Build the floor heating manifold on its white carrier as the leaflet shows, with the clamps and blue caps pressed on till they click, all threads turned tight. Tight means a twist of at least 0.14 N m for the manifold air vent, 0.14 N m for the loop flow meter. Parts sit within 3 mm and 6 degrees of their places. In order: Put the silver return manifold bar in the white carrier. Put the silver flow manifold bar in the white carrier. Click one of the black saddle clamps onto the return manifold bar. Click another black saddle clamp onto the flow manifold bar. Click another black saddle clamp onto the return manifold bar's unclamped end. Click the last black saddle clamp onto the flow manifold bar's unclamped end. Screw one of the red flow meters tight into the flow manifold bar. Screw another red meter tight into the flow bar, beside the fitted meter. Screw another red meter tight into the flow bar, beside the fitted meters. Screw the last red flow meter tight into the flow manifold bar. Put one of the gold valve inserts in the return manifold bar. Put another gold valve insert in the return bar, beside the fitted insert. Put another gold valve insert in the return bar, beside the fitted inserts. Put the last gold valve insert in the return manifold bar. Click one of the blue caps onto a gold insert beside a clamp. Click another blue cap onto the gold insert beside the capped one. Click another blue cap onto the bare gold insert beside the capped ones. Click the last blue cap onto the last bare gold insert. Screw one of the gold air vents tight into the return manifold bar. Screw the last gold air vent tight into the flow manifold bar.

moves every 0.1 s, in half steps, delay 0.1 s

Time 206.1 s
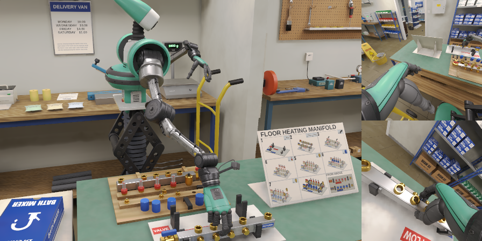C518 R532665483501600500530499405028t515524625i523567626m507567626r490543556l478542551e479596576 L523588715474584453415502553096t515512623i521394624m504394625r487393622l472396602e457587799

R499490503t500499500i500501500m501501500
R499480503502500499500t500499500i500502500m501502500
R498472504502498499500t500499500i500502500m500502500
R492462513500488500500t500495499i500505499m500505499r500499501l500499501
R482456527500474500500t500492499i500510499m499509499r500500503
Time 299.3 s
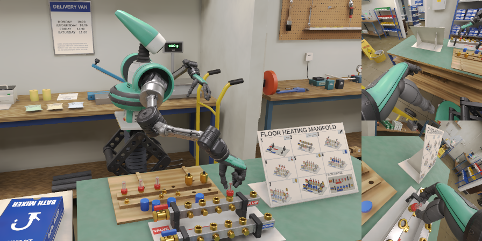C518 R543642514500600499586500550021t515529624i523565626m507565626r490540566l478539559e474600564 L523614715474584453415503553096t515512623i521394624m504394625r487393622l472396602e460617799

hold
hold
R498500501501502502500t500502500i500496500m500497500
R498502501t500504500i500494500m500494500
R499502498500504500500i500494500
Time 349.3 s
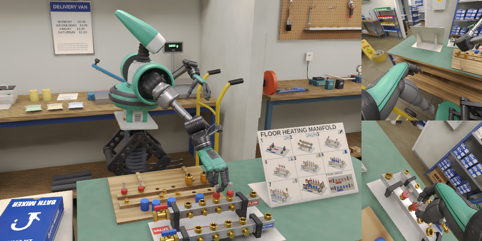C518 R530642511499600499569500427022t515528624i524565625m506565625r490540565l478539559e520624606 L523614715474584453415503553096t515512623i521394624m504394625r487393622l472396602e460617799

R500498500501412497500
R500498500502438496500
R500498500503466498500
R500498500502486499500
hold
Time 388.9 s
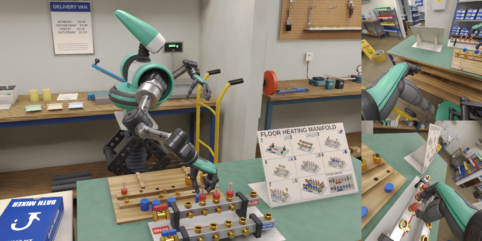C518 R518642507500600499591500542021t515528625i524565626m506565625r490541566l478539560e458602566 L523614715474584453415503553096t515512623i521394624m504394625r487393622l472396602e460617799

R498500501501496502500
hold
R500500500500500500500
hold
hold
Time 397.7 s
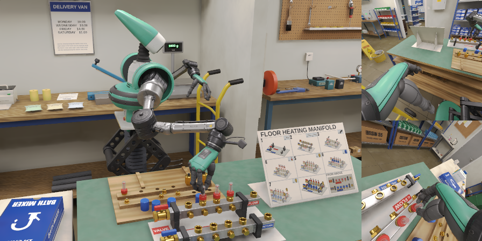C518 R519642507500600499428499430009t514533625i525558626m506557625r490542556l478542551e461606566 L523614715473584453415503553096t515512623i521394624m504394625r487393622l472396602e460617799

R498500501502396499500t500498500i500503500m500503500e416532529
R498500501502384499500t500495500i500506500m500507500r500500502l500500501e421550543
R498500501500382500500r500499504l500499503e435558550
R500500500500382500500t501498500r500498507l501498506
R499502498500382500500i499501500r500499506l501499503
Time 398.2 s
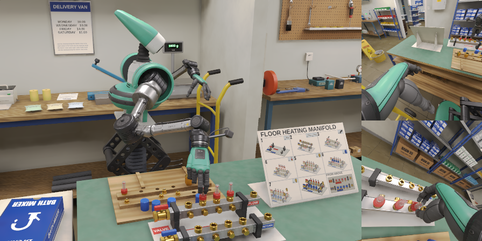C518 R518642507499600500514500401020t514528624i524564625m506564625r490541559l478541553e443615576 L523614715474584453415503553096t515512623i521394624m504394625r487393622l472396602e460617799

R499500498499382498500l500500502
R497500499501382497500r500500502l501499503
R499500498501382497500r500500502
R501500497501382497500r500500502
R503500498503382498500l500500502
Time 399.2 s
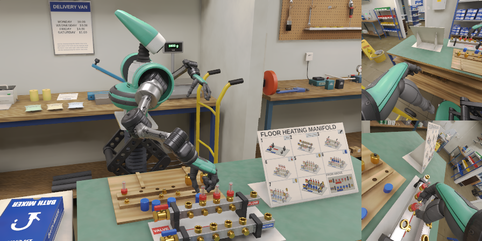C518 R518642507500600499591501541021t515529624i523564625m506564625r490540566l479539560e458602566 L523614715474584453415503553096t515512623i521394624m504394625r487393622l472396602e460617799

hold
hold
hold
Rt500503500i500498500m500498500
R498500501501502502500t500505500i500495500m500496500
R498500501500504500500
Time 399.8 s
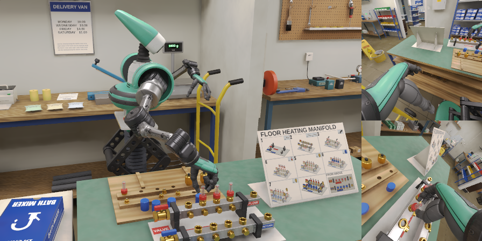C518 R518642507500600499590501543016t515531624i523562625m506562625r490540566l479539560e459602565 L523614715474584453415503553096t515512623i521394624m504394625r487393622l472396602e460617799

R497500499500506500500t500504500i500495500m500496500
R499500498500510500500t500504500i500495500m500496500
R500498500500518500500t500504500i500499500m500501500
R500500500500538500500t500504500
R498500501500560500500t500504499i499497499m500498499e457550529
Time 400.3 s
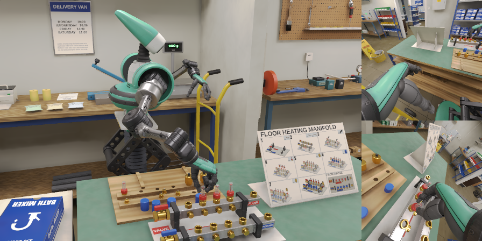C518 R518642507499600499596501529010t515535625i524559626m506561625r490540566l479539560e454605567 L523614715473584453415503553096t515512623i521394624m504394625r487393622l472396602e460617799

R498500501500584500500t501507497i499494498m500495499r500500498l500500498
R500500500499602498500t502509496i499492497m500494498r500500497
R500500500499612498500t502510496m500494498l501500497
R500500500500614500500i498493498r500500497l501501497
R500500500500614500500m500496498r500500497
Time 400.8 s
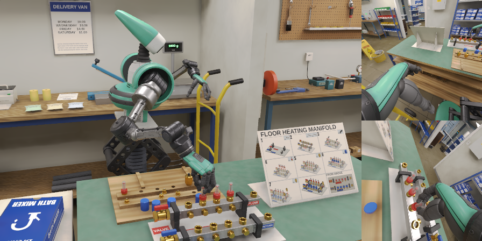C518 R518642507499600500583501444007t514537624i524558625m506558625r490540563l479539556e441616577 L523614715474584453415503553096t515512623i521394624m504394625r487393622l472396602e460617799

R500500500499614498500t503510497l500500498
R500500500499614498500r500500497l500500498
R499500498500616500500
R499498498501616502500r500501497l500501498e564490470
R499498498499616503500
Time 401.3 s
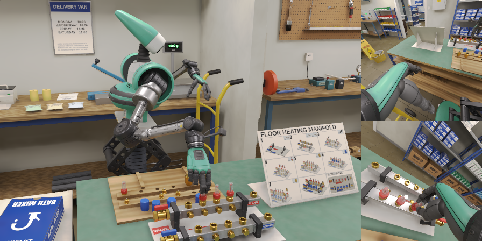C518 R518642508500600500495500400007t515536624i524558626m506558624r491541559l479540553e449618575 L523614715474584453415503553096t515512623i521394624m504394625r487393622l472396602e460617799

R499500498499614503500e589478467
R499498498500610500500r499501498l500501498e591474471
R499498498500588500500e559446466
R497498499499562503500e527418461
R497498499501532502500
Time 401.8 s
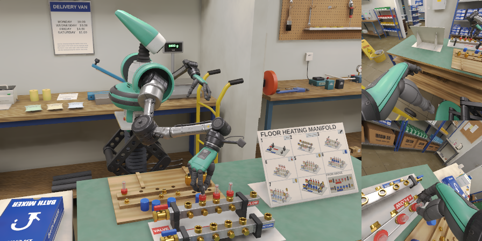C518 R519642507500600499422499437007t514536624i524557625m506558624r490542556l478542551e465607567 L524614715473584453415502553096t515512623i521394624m504394625r487393622l472396602e460617799

hold
R497498499502502499500
hold
hold
R498498501500496500500t503508498i499496499m500498500r500501500
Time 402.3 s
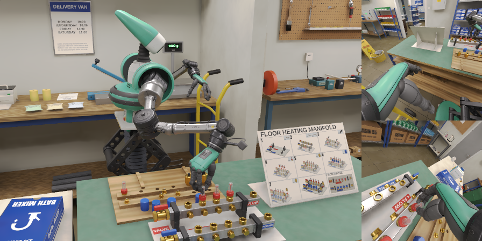C518 R519642507499600499418499442007t515535624i524557625m506558624r490542556l478542551e467605566 L523614715473584453415502553096t515512623i521394624m504394625r487393622l472396602e460617799

R497498499500490500500t501503500i500499500m500499500
R497498499502472499500t500499500i500501500m500501500r500499500e468498502
R497498499502450499500t500499500r500499500
R498500501502418499500t500499499i500502499m500503499
R498500501502392499500t499499500i500503500m500503500e410534531
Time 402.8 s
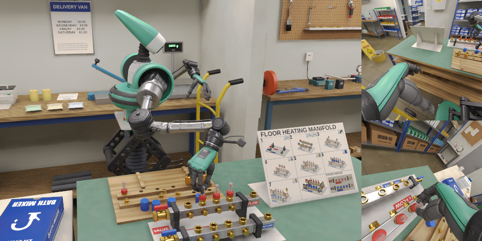C518 R518642507499600500443499418011t515533625i524559625m506559624r490541556l478542551e457605567 L523614715473584453415502553096t515512623i521394624m504394625r487393622l472396602e460617799

R498500501502380499500t499496499i500506500m500505500r500500501l500499501e415552545
R498500501499378498500t500496500m500504501r500500504l501497503e429558552
R500500500499378498500r500499504l500498505
R500498500499378498500r500499507
R500498500499380498500l500500502
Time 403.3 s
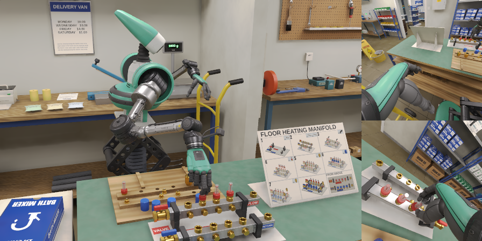C518 R518643508498600501544501410021t515529624i524565625m506564625r490540561l478539555e440614576 L523614715474584453415503553096t515512623i521394624m504394625r487393622l472396602e460617799

R499496498499382496500m500501500r500500504l500501503
R498496497499384496500r500500502
R501496497499384496500r500500502l501500502e544490473
R503496498501384497500l501500501e573490466
R503496498501384497500l501500501
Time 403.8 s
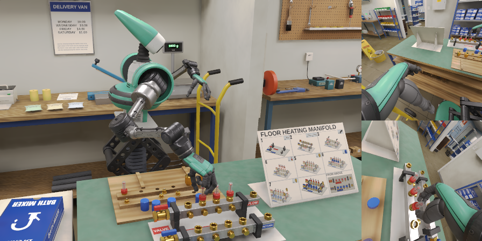C518 R518643507498600500600502492021t515528624i524565626m506565625r490540566l479540558e447611572 L523614715474584453415503553096t515512623i521394624m504394625r487393622l472396602e460617799

R502496499501402497500l500500501
R502496499501430497500
R500498500499462498500
R500498500500484500500
hold
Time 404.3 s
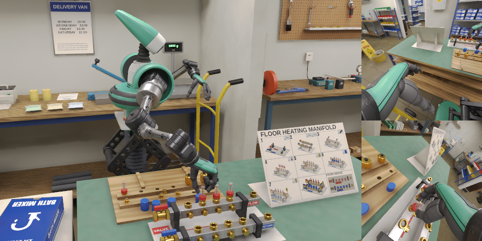C518 R518642507500600499589500545021t515528624i524565626m506565625r490540566l479539559e460603566 L523614715474584453415503553096t515512623i521394624m504394625r487393622l472396602e460617799

hold
R500500500
hold
Rt500502500i500498500m500499500
R500498500t500505500i500495500m500496500
R500498500497502499500i500494500
R500498500497504499500t500504500i500494500m500496500
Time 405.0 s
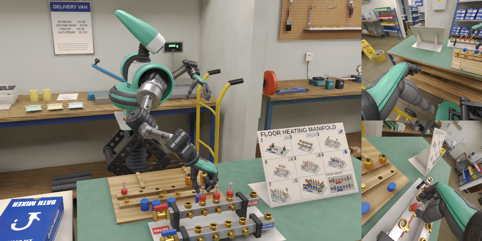C518 R518642507500600499589501545016t515531624i524562626m506563625r490540566l479539559e460603566 L523614715474584453415503553096t515512623i521394624m504394625r487393622l472396602e460617799

R500498500500504500500t500504500i500494500m500496500
R500500500502508499500t500504500i500494500m500496500
R500500500500516500500t500499500i499499499m500496500
R498500501500534500500m500495500
R497500499500554500500t501506498i499495498m500499499r500500499
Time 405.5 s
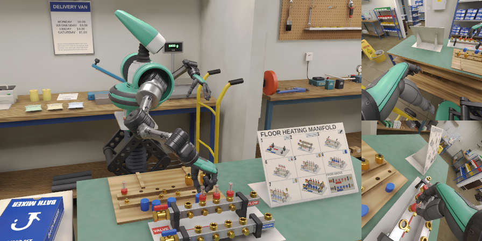C518 R518642507500600499592500538009t515533625i524557626m507558625r490540566l479539559e458605566 L523614715474584453415503553096t515512623i521394624m504394625r487393622l472396602e460617799

R497500499500580500500t501511497i499493498m499498498r500500497l500500498
R497500499500602500500t502514496i499491498m499496497
R498500501499612498500r500500497l501500497
R500500500499614498500m500495498r500500497
R500500500499616498500r500500497l501501498
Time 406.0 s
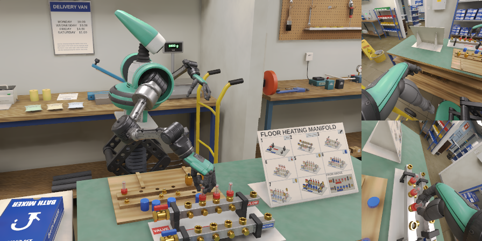C518 R518642507499600499590500457006t513536624i525556626m506558625r490540563l479540557e441616577 L523614715474584453415503553096t515512623i521394624m504394625r487393622l472396602e460617799

R500500500499616498500i497492497r500500497l501501498
R500500500499616498500
R500500500500616500500t505511497r500501497l500500498e544502483
R500500500500616500500
R500500500500616500500r500501497l500500498
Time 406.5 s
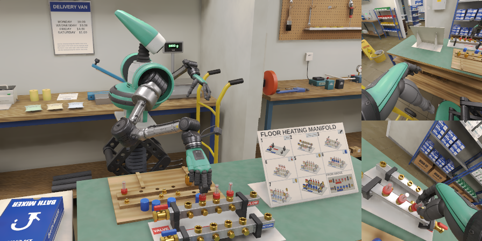C518 R518642507500600499509499400006t513536624i524556626m506557625r490541559l479540554e448618576 L523614715474584453415503553096t515512623i521394624m504394625r487393622l472396602e460617799

R500500500501616502500e593486467
R500500500501614502500
R499500498501594502500r499501499l500501499e566442461
R500500500501568502500e529410457
R498500501501538502500e509426470
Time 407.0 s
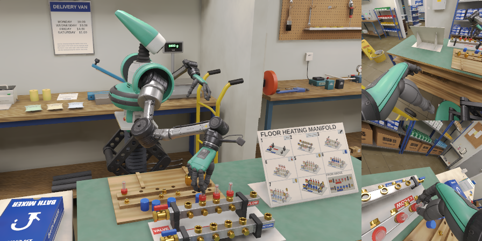C518 R519642507500600499425499434006t513535624i524556626m506557625r490542556l479541552e465607567 L524614715473584453415503553096t515512623i521394624m504394625r487393622l472396602e461617799

hold
hold
hold
Rt504510497i498493498m500497499r500501500
R497498499502492499500t502504499i499497499m500499499
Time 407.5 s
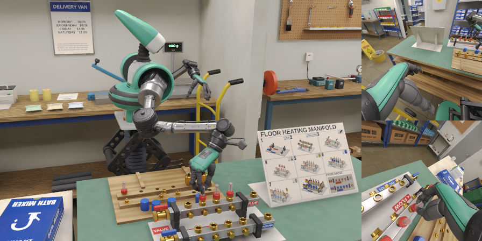C518 R519642507499600499418499442006t514535624i524556626m506557625r490542556l478541551e466604565 L523614715473584453415503553096t515512623i521394624m504394625r487393622l472396602e460617799

R497498499500472500500t500499500i500500499m500501500r500499500
R497500499500450500500t500499500i500501500r500499500
R500500500502418499500t500499500i500502500m500502500
R498500501502392499500t500498500i500502500m500503500e414540533
R498500501500380500500t500496500i500505500m500505500e416556546
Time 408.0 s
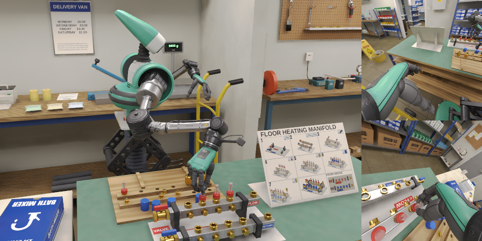C518 R518642507500600500451500413010t514533625i525558626m506558625r490541556l478541551e452608569 L523614715473584453415503553096t515512623i521394624m504394625r487393622l472396602e460617799

R500500500500378500500t500495499i500508499m500506500r500499502l500499504e428554550
R500500500499378498500t501497500i499506500m500504501r500499506l500499503
R500498500499378498500i499503500r500499505l501497504
R499498498499380498500l501499504
R499498498501382497500i500499500r500500502l501499504
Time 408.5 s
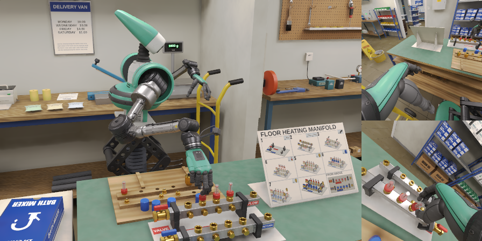C518 R518642508498600500554501416022t515528625i524566626m506565625r490540561l479539555e438613577 L523614715474584453415503553096t515512623i521394624m504394625r487393622l472396602e460617799

R501498497501384497500r500500502
R502498496501384497500r500500502l500500502e543486474
R503498498501382497500r500500502e574486463
R503498501501382497500r500500502
R503496501501402497500r500500502
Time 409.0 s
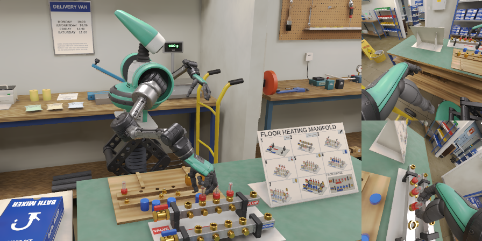C518 R518643507499600499600501505021t515528625i524565626m506564626r490540565l479539559e451608569 L523614715474584453415503553096t515512623i521394624m504394625r487393622l472396602e460617799

R502496499502430499500
R500498500500460500500
R500498500500482500500
hold
R500498500
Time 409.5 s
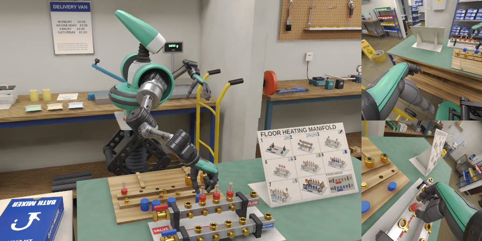C518 R518642507500600499588500548021t515528625i524565626m506564626r490540566l479539559e461602565 L523614715474584453415503553096t515512623i521394624m504394625r487393622l472396602e460617799

hold
hold
R500498500500502500500t500505500i500494500m500495500
R500498500500504500500t500506500
Rt500506500i500493500m500494500
R500500500500504500500t500505500i500493500m500494500
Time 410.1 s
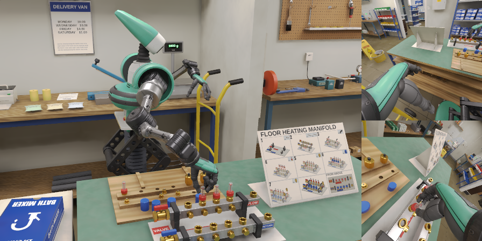C518 R518642507500600499589501546011t515533625i524559626m506560626r490540566l479539559e460602565 L523614715474584453415503553096t515512623i521394624m504394625r487393622l472396602e460617799

R500500500500510500500t500505500i500493500m500494500
R498500501500520500500t500502499i499497499m500499499
R498500501500538500500t501507498i499496498m500498498r500500499
R497500499500558500500t502511496i498495497m500496497r500500497l500500498
R497500499500580500500t502513495i498493497m500494497l501500497
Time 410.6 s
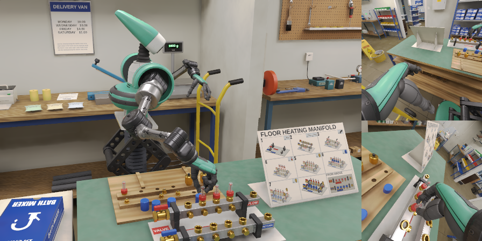C518 R518642507499600499596501527008t514534625i524556626m506558625r490540566l479539559e456606567 L523614715473584453415503553096t515512623i521394624m504394625r487393622l472396602e460617799

R498500501500596500500t503512496r500500497
R499500503499604498500r500500497l501501497
R500500500499606498500r500500497
R500498500499606498500r500500497l500500498
R501498502500606500500r500500497l500500498
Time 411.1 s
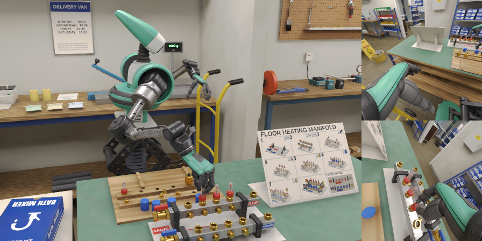C518 R518642507499600499577500436006t514536624i524557626m506557625r490540560l479540555e440616577 L523614715474584453415503553096t515512623i521394624m504394625r487393622l472396602e460617799

R501500502500606500500
R500498500500606500500r500501498l500501498
R500498500500606500500
R500498500500606500500e562494473
R500498500500606500500r500501499l500501499
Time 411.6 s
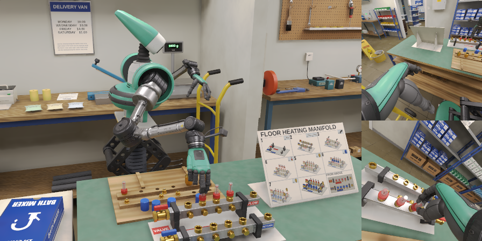C518 R518642507501600500493500400006t514536624i524557626m506557625r490541558l478541552e448617575 L523614715474584453415503553096t515512623i521394624m504394625r487393622l472396602e460617799

R500498500501602502500
R500498500501586502500
R500498500499570503500t503511497r499501499e561484483
R498498501499560503500t503510497m500496498e537452473
R497498499500556500500t503508498i499494498r499501499e517412460
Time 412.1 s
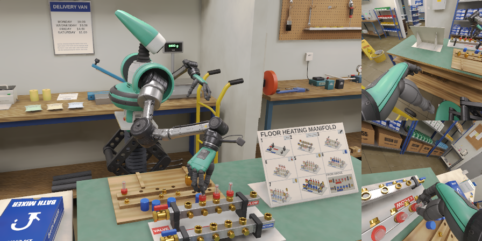C518 R518642507500600499432499427006t514535624i524557626m506557625r490542557l478542551e464615571 L523614715474584453415502553096t515512623i521394624m504394625r487393622l472396602e460617799

R497498499500552500500e516404463
R498498501502542499500t504510497r500501500e521430477
R498498501502524499500t504512496
Rt505513496i498494498m499495498
R498498501
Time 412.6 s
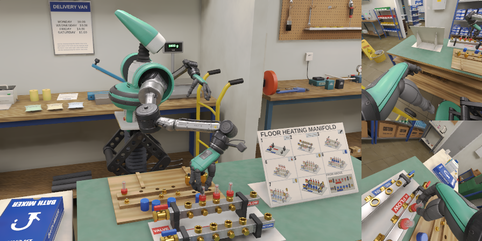C518 R519643507500600499411499455006t514535624i525556626m507557625r490543556l478542551e468598564 L523614715473584453415502553096t515512623i521394624m504394625r487393622l472396602e460617799

hold
R498498501500498500500t503507498i499496499m500497499
R498498501500496500500t500501500i500499500m501500500
R497498499500486500500t500499500i500501500m500501500
R500498500502468499500t500499500i500501500m500502500
R500500500502442499500t500499500i500502500m500503500
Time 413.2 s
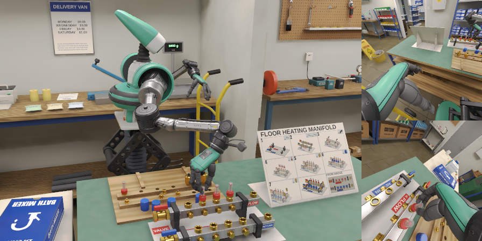C518 R518642507500600499414499448009t513533625i525557626m506557625r490543556l478542551e466599564 L523614715473584453415503553096t515512623i521394624m504394625r487393622l472396602e460617799

R500500500500416500500t500498500i500502500m500503500e428538519
R498500501500398500500t501493500i499509499m500508500r500499502l500499501e420562534
R498500501500392500500t501489499i499513499m500512500r500497504l501497503e422570545
R498502501500390500500t501491499r500498506l501498505e429562549
R500506500500390500500t501495500r500500504e441554549
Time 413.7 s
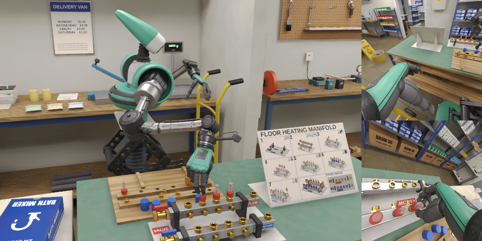C518 R518642507499600500479500402028t514525624i524568625m506568625r490541559l478539553e447612572 L523614715474584453415503553096t515512623i521394624m504394625r487393622l472396602e460617799

R502510499499388498500r500500503e451540542
R502516499501388497500r500500502l500500502e459520529
R500520500501398497500r500500502e471502514
R502522499501418497500r500500502l500500502
R503522501501438497500r500500502
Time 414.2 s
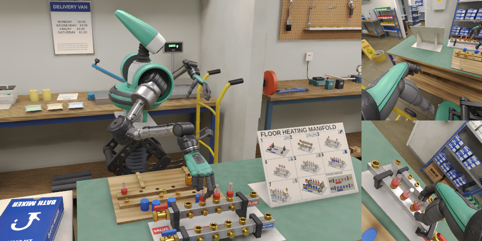C518 R518646507499600499567500426035t515522624i524572625m506572625r490541564l478539558e439616578 L523614715474584453415503553096t515512623i521394624m504394625r487393622l472396602e460617799

R503518501501458497500l501500502
R501512502499474498500
R500506500500486500500
hold
R500500500
